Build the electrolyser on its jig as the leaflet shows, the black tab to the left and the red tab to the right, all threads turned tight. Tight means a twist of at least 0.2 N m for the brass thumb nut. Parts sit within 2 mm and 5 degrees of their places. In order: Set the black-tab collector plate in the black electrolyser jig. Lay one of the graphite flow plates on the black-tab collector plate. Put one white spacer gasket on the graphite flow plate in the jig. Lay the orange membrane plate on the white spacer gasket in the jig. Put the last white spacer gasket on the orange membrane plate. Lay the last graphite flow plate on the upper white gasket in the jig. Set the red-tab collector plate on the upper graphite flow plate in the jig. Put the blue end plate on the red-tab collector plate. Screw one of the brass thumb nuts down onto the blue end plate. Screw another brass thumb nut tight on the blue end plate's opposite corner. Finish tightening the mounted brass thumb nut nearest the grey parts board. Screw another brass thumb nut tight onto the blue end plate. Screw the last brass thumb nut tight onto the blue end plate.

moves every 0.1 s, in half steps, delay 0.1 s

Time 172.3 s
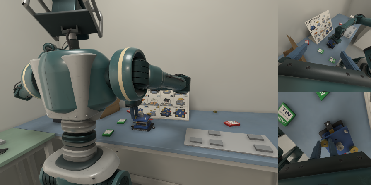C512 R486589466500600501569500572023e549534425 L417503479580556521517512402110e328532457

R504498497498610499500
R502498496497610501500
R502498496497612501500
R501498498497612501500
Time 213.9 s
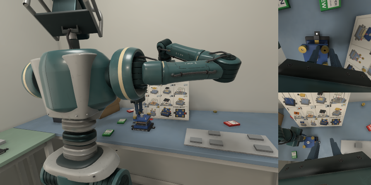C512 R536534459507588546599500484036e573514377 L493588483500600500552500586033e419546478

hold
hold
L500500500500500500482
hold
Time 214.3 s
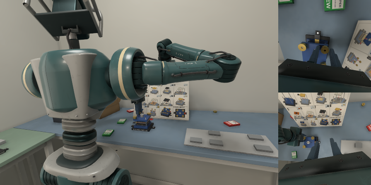C512 R536534459507588547599500484036e573514377 L493588483500600500547500588033e420546478

hold
hold
L500500500500524500500
L500500500499566497500
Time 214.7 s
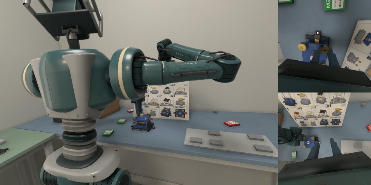C512 R536534459507588547599500484036e573514377 L493588483500600500547500588024e420546478

L500498500499598497500
L500498500500608496500
L502498501500610496500
L502498501500610496500
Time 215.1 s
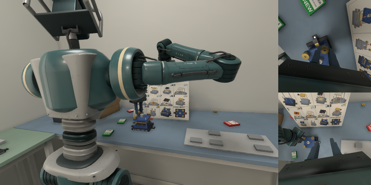C512 R536534459507588547599500484036e573514377 L493588483500600500588500547024e419542480

L504498502500610496500
L504498500500610496500
L504498500500610496500
L505498498500610496500
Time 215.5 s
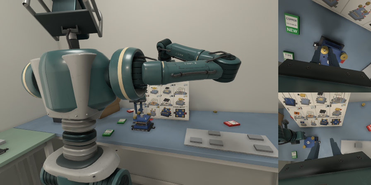C512 R536534459507588547599500484036e573514377 L492588483500600500596500471024e418538482

L505498498500610496500
L505498498498610495500
L505498498498610495500
L508496497498610495500
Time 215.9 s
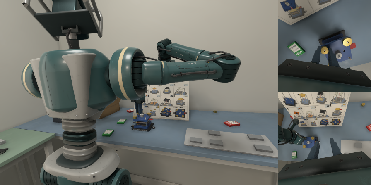C512 R536534459507588547599500484036e573514377 L492588483499600501547501412023e418535483

L508496497498610495500
L508496497497610496500
L508496497498610495500
L508496497498610495500e502494501
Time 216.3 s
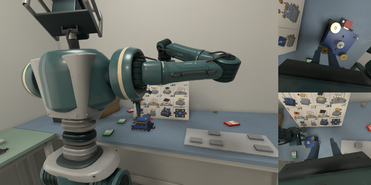C512 R536534459507588546599500484036e573514377 L492588483499600501471500404023e418532484

L508496497498612495500
L508496497498612495500
L508496497498610495500
L508496497498610495500
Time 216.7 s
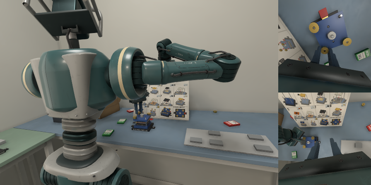C512 R536534459507588546599500484036e573514377 L492588483499600500412499453023e418530484

L508496497500610496500
L509496495500610496500
L507496495498610495500
L507496495498610495500
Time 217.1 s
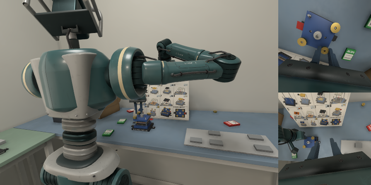C512 R536534459507588546599500484036e573514377 L492588483499600500404499528023e418527485

L506496496498610495500
L506496496497612496500
L506496496497588496500
L506496496499546497500
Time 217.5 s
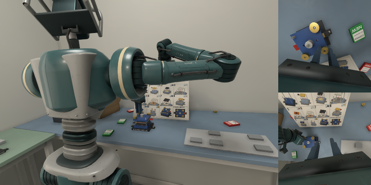C512 R536534459507588546599500484036e573514377 L492588483499600500452499588023e419526485

hold
hold
L506496496499500497510
hold
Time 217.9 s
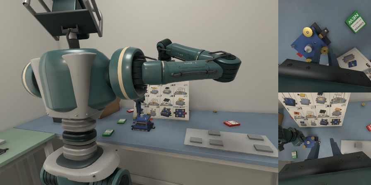C512 R536534459507588546599500484036e573514377 L492588483499600500471499596023e419525485

hold
L503498499
L500500500500496500500
L497500501500484500500
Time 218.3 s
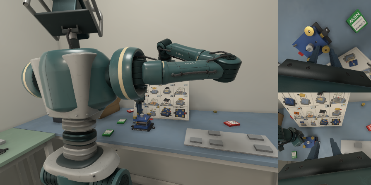C512 R536534459507588547599500484036e573514377 L493588483500600500471500596033e419525485

L495500502500468500500
L495500502500450500500
L497500501499434502500
L500500500499416502500e501512498
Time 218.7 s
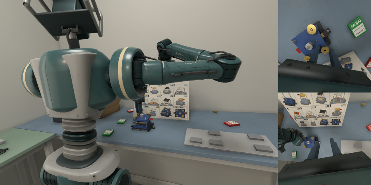C512 R536534459507588547599500484036e573514377 L492587483500600500452500588033e418525485

L500500500501400503500
L500502500501392503500
L500500500501390503500
L500500500501390503500
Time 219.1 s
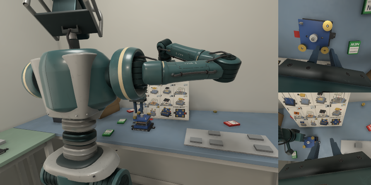C512 R536534459507588546599500484036e573514377 L492588483500600500408500538033e418527485

L500500500501390503500
L500500500499390502500
L500500500499390502500e497518496
L497500501501390503500
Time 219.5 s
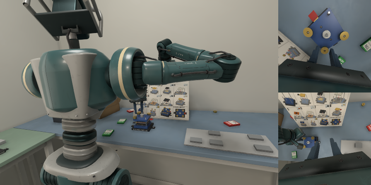C512 R536534459507588547599500484036e573514377 L492587483500600500408500462033e418529485

L500500500501390503500
L500500500501390503500
L500502500501390503500
L500502500501390503500
